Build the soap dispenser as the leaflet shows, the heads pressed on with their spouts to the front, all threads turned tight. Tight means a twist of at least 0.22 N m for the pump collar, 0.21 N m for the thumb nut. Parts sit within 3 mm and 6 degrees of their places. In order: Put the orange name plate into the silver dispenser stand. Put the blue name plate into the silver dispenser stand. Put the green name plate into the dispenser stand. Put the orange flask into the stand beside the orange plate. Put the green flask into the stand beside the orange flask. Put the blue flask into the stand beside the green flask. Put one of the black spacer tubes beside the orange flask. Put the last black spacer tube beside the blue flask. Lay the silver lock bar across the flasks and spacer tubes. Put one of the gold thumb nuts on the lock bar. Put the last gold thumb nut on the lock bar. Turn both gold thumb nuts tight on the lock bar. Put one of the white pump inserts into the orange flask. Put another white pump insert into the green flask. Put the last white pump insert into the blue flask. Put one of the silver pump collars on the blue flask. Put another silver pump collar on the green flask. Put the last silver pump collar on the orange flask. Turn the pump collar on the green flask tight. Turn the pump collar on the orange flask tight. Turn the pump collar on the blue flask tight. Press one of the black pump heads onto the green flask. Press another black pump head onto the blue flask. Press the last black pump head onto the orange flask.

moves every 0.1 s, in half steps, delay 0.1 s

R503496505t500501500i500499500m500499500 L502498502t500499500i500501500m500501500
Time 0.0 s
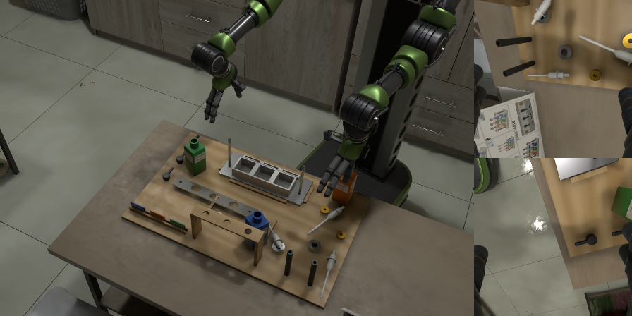C547 R490774565500600500436500423126t500425646i512574647m488574647e533688612 L566765473470588463556548568126t500575645i512426647m488426647e629702549

R504498499498496502500t500509500i500491500m500491500 L502482502t500491500i500509500m500509500
R502502492493492503500t500512500i500488500m500488500 L502460502t500488500i500512500m500512500
R502506474483478503500t500511500i500489500m500489500 L502438502t500489500i500511500m500511500
R496510452472464506500t500510499i500490499m500490499 L503428503t500489500i500511500m500511500
R495508427461444510500t500511500i500489500m500489500 L502440502t500489500i500511500m500511500
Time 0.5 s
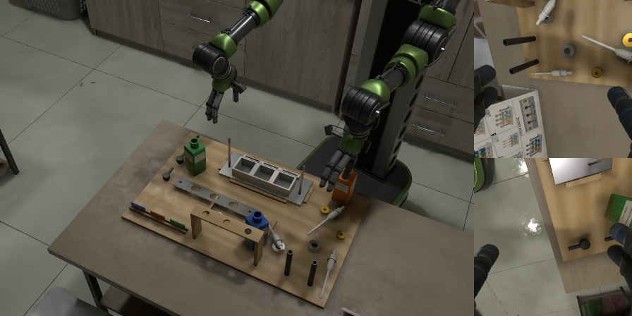C547 R489776559499599489448490415100t500441646i512558647m488558647e534689612 L566755474470588463556548568101t500560646i512442647m488442647e629702549

R493506407454426515500t500511500i500489500m500489500 L502462500t500489500i500511500m500511500
R496496393451412518500t500512500i500488500m500488500 Lt500489500i500511500m500511500
R501488390452402522500t500511500i500489500m500489500 Lt500489500i500511500m500511500
R508482395456396525500t500511500i500489500m500489500 Lt500489500i500511500m500511500
R516480405462392527500t500511500i500488500m500488500 Lt500489500i500511500m500511500
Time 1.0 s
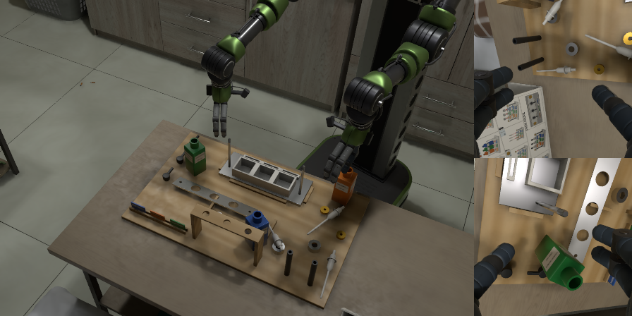C547 R488775537503591459505459409070t500456646i512543647m488543647e539690610 L566752473470588463556548568071t500544646i512457647m488457647e629702549

R527482420469388528500t500512500i500488500m500488500 Lt500489500i500512500m500512500
R537486434477386530500t500512500i500488500m500488500 Lt500488500i500512500m500512500
R549496453485386532500t500512500i500488500m500488500 Lt500494499i500505499m500505499
R555506471493386533500t500513500i500487500m500487500 Lt500480494i500515496m500515496
R562516489499386535500t500513500i500487500m500487500 Lt500493498i500505499m500505499
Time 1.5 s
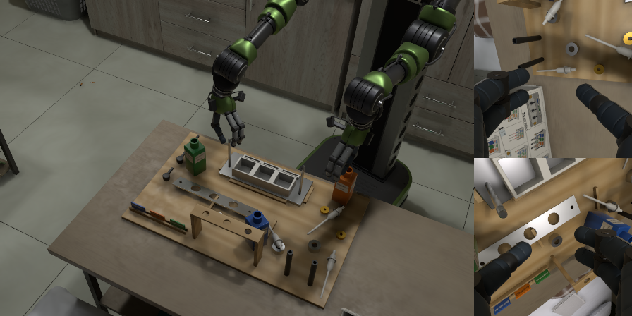C547 R498774523524587458581458459031t500476646i512523647m488523647e544694609 L566752473470588463556548568033t500524643i512474645m488474645e629702549

R562522505505386536500t500506498i500495499m500495499 Lt500483495i500514497m500514497
R560528517510386537500t500519493i500485495m500485495 Lt500507503i500496502m500496502
R556532526514388538500t500506498i500495498m500495498 L501498504
R545530528516392540500t500516494i500487496m500487496 Lt500511503
R537524526515396542500t500494503i500504502m500504502
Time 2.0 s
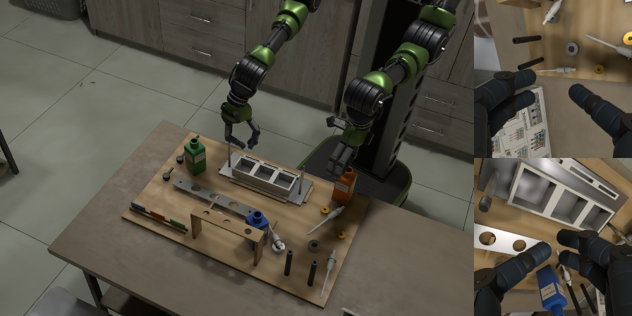C547 R509780526524596484595481527004t500491642i512511644m488511644e553703614 L566752473470588463556548568037t500527645i512473646m488473646e629702549

R527514518514406542500t500504499i500496499m500496499
R518506510510418539500t500490505i500506503m500506503
R511498504508438530500
R506496501506456522500t500493503
R502494500503476513500
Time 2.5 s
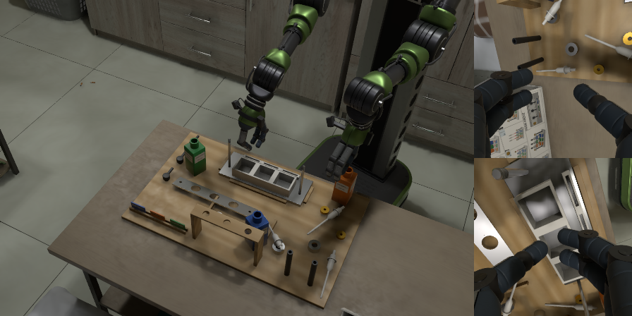C547 R512782528502600500568499573013t500484646i512514646m488514646e560708618 L566752474470588463556548568040t500529645i512472647m488472647e629702549

R500496502501488506500
hold
L502498502
hold
hold
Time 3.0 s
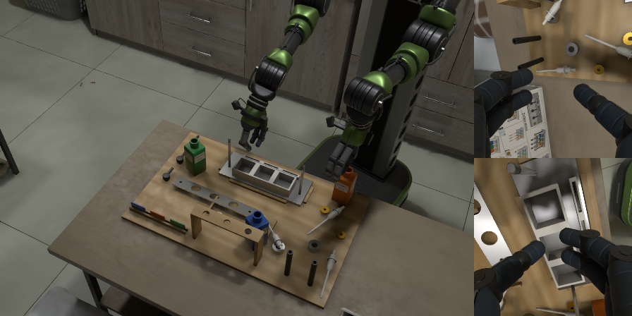C547 R512782528500600500564500577015t500484646i512515646m488515646e560709619 L566752473470588463556548568040t500529645i512472647m488472647e629702549

hold
hold
R503496505 L501496504
hold
hold
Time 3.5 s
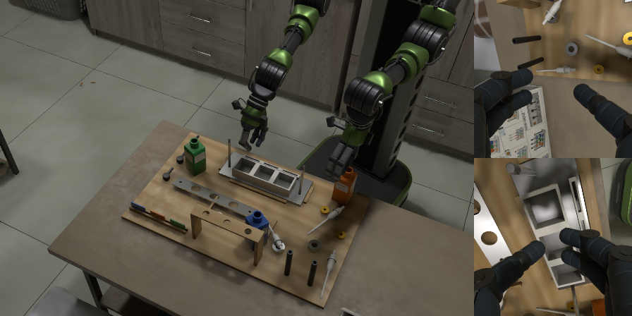C547 R512781528500600500564500577015t500484646i512515646m488515646e560709619 L566752474470588463556548568040t500529645i512472647m488472647e629702549

hold
hold
L502498502
B504496502
B511490504
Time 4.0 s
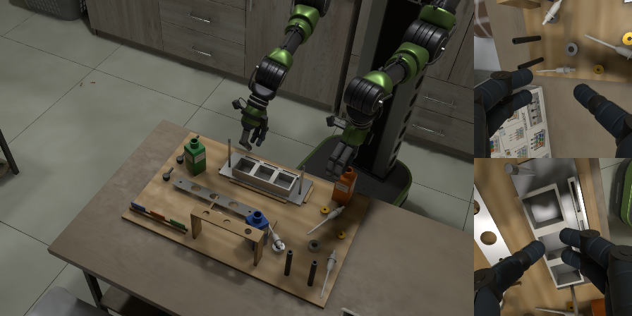C547 R512781528500600500564500577015t500484646i512515646m488515647e560709619 L566752473469588463556548568040t500529645i512472647m488472647e628702549

B519482507
B525475510
B532468513
B538462515
B544458517
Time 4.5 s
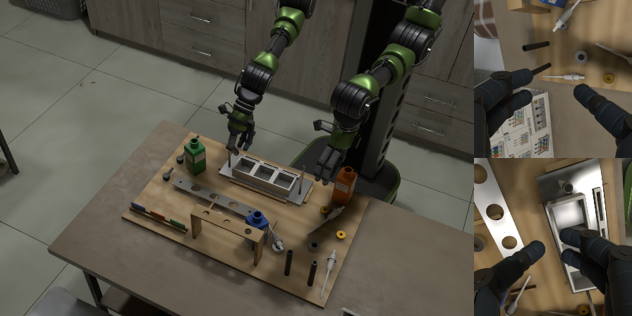C547 R495781520500600500561500580015t500484646i512515647m488515647e542709613 L552752468471588462553548570040t500529645i512472647m488472647e613701546

B547455519
B550452520
B551450520
B552449520
B552450520
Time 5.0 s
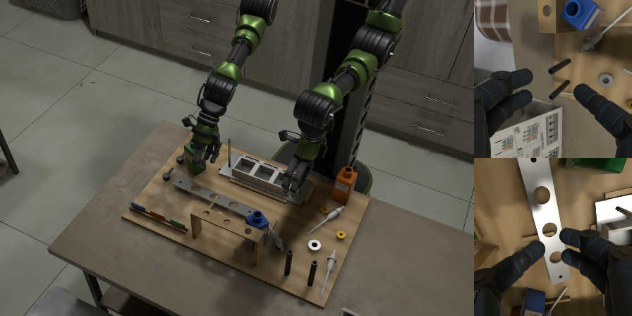C547 R469781505500600500555500584015t500484646i512515647m488515647e510709602 L529752457474588460548548574040t500529645i512472647m488472647e585702540

B551452520
B548454519
B544457518
B539462516
B533468513
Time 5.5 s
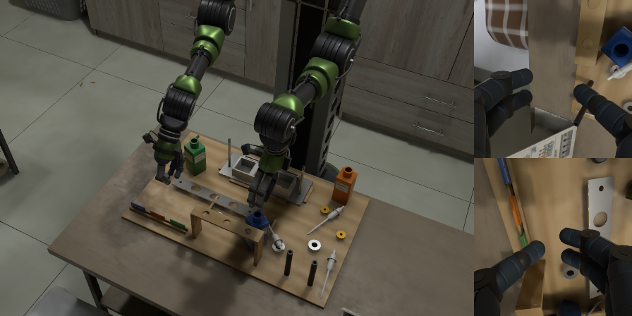C547 R448782492500600500550500587015t500484646i512515646m488515647e481709590 L511752448477588459543548577040t500529645i512472647m488472647e560702533

B527474510
B520480508
B513487506
hold
hold
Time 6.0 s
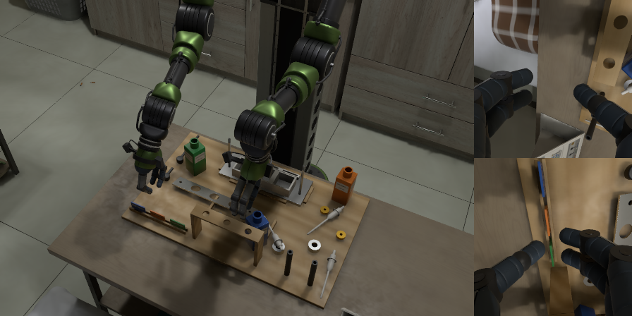C547 R439782486500600500548500588015t500484646i512515647m488515647e469709585 L503752443478588458541548578040t500529645i512472647m488472647e550702530

hold
hold
hold
hold
hold
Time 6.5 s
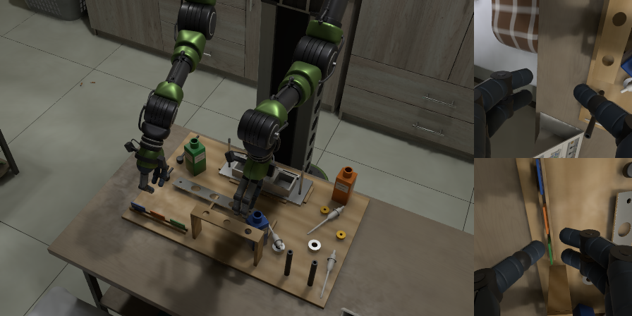C547 R440781486500600500548500588015t500484646i512515647m488515647e470709584 L505752443477588458541548578040t500529645i512472647m488472647e550702529

hold
hold
hold
hold
hold
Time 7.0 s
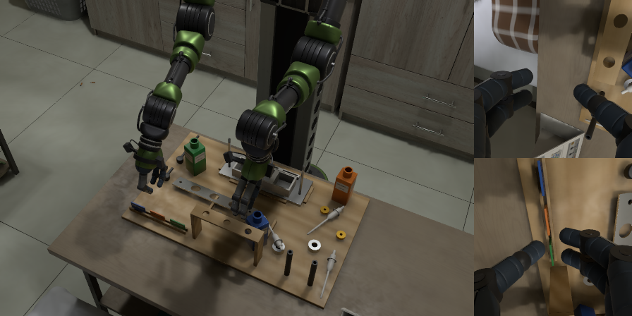C547 R440781486500600500548500588015t500484646i512515647m488515647e469709584 L504752443478588458541548578040t500529645i512472647m488472647e550702530

hold
R500502502 L500502502
R499514504e499512496 L500514502e497512495
R501532504e499530496 L501532504e499530496
R501552504e497544493 L501552504e499546496
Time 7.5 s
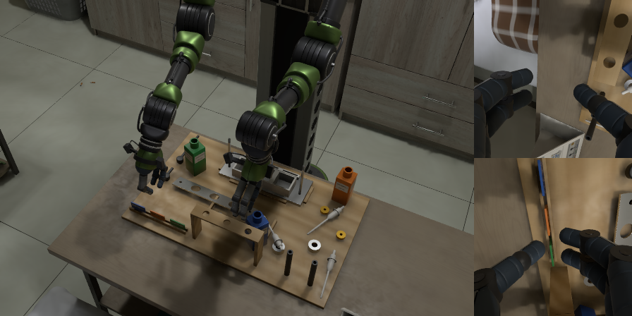C547 R440785486500600500548500588015t500484646i512515647m488515647e469711584 L504755443478588458541548578040t500529645i512472647m488472647e550704530

R502560502e498546491 L502560502e498550498
R500558500e498546491 L500558502e499548496
R500556502e497548493 L502554502e499548496
R500552502e497548493 L501550504e499548496
R501546504e499550496 L501546504e497548495
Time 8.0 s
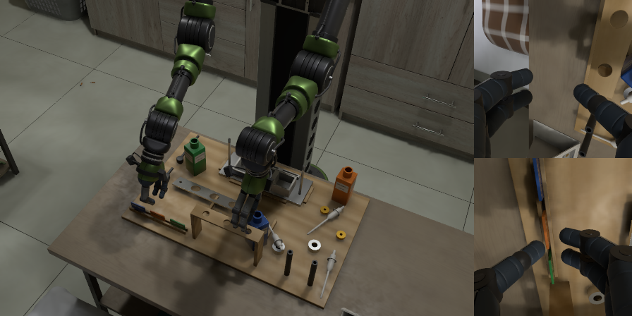C547 R440798486500600500548500588015t500484646i512515646m488515647e469722584 L504768443478588458541548578040t500529645i512472647m488472647e550715530

R501532504e498548498 L501534504e497544495
hold
L500504502
hold
hold
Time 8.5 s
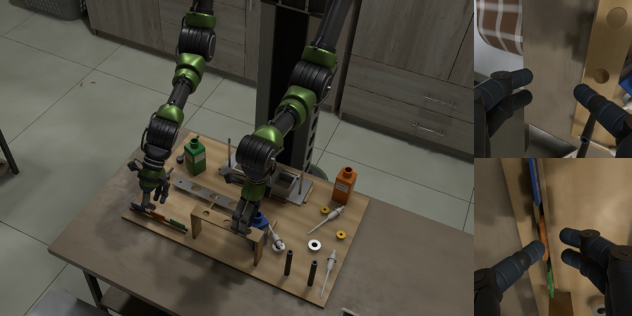C547 R440801486500600500548500588015t500484646i512515647m488515647e469729585 L504771443478588458541548578040t500529645i512472647m488472647e550721530

hold
hold
R501502486 L512498509493490503500
R503504474500498500500 L525496516487480505500
R503502476 L551494531479460510500
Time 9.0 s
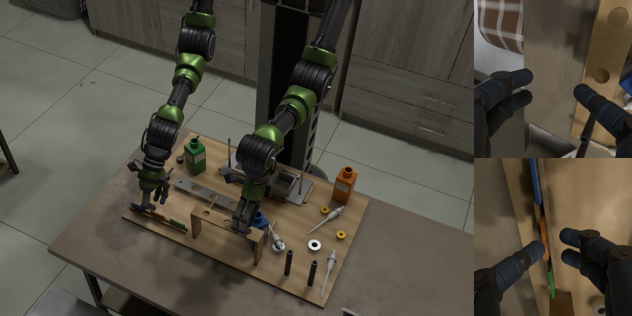C547 R440801484500600500547500588015t500484646i512515647m488515647e469727582 L506771444479586454537550578040t500529645i512472647m488472647e552724532

L573490542477444511500
L589488554479432514500
L596486557481428514500
L598488558484426515500
L599488554488424516500
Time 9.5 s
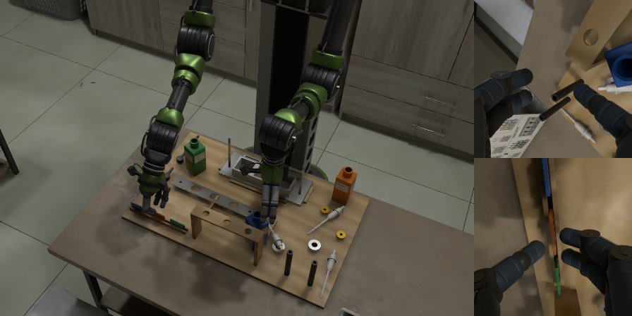C547 R440801482500600500547500588015t500484646i512515647m488515647e469725580 L526768455499576435490564576040t500529645i512472647m488472647e563738551

L597488552492422517500
L597488552494422517500
L599488552496420518500
L599486554498420520500
L599486552500418520500
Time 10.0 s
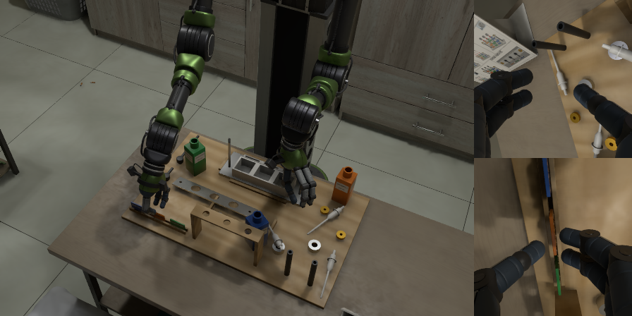C547 R440801482500600500547500588015t500484646i512515647m488515647e469725580 L548766465526576440442562553040t500529645i512472647m488472647e571743564

R500498502 L599486552502416521500
L597486552501414523500
L600484550501412523500
L600486550503410525500
L602484550502408527500
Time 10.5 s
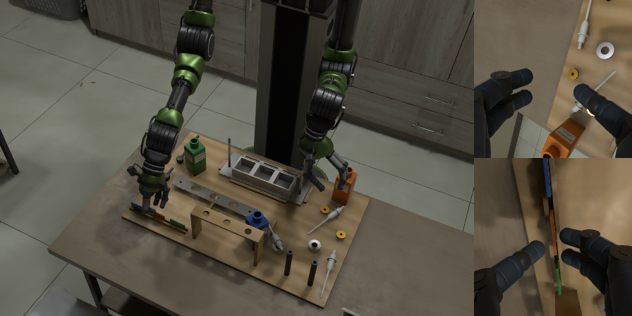C547 R440801482500600500547500588015t500484646i512515647m488515647e469725580 L567763475542582462414550512040t500529645i512472647m488472647e577745571

L602486550502406527500
L602484550502404529500
L602486548502400529500
L604484551502398531500
L604484551501396533500
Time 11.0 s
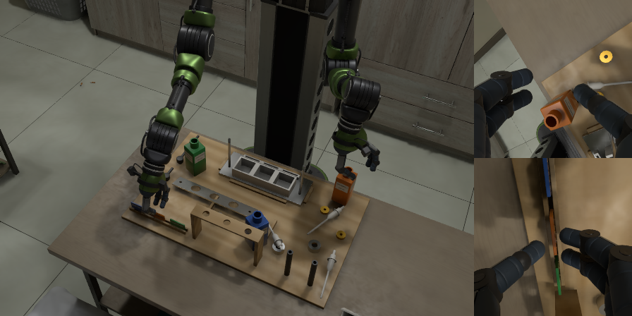C547 R440801482500600500547500588015t500484646i512515647m488515647e469725580 L589761486539592494419531450040t500529645i512472647m488472647e580745574

L604484551501396535500
L602486550501396535500
L596488547499400535500
L578490539498416528500
L555490528498438520500
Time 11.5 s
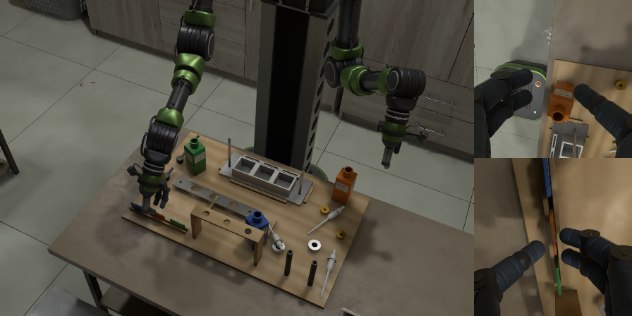C547 R440801482500600500547500588015t500484646i512515647m488515647e469725580 L611758496507599513474515405040t500529645i512472647m488472647e584745575

L529494516500466510500
hold
L501498504
L499498504500500500500
hold
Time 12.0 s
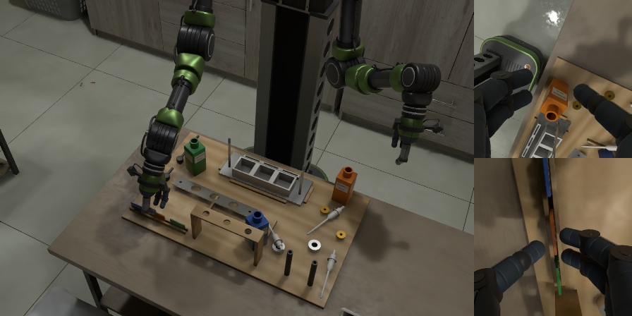C547 R440801482500600500547500588015t500484646i512515647m488515647e469725580 L613758498502599514483514402040t500529645i512472647m488472647e585745575

hold
R501510504498498498500
R501524504
R501534504
R501534504500498500500
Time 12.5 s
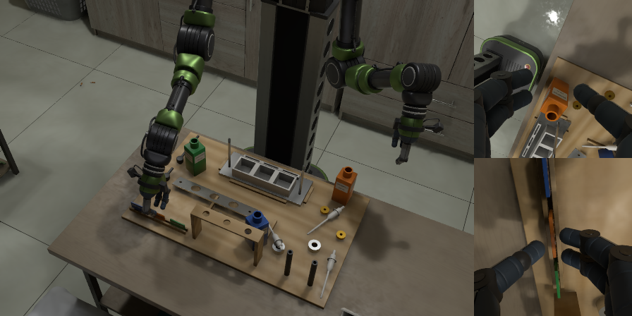C547 R440805482501600500546500589015t500484646i512515647m488515647e468724579 L613758498502599514483514402040t500529645i512472647m488472647e585745575

R501528504
R501518504
R500508502
hold
hold
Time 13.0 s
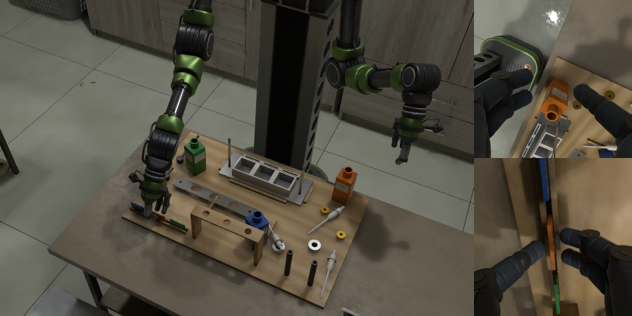C547 R441809482500600500545500589015t500484646i512515647m488515647e468723577 L613758498502599514483514402040t500529645i512472647m488472647e585745575

hold
hold
hold
Rt500507500i500493500m500493500
hold
